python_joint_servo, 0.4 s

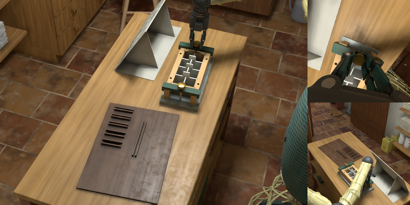R joints 118 74 65 112 98 90 119, 642 -459 119, 0 0 -100, -99 -13 0, 29. Torso joints 527. Camera 345 1178 1415, 20 -67 -72, -95 -31 2
arm.servo_j([2.068, 1.288, 1.142, 1.946, 1.713, 1.570, 2.073])
arm.gripper.move(0.029)
torso.move(0.527)

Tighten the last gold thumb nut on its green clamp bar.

arm.servo_j([2.069, 1.287, 1.144, 1.948, 1.707, 1.570, 2.739])
arm.gripper.move(0.020)
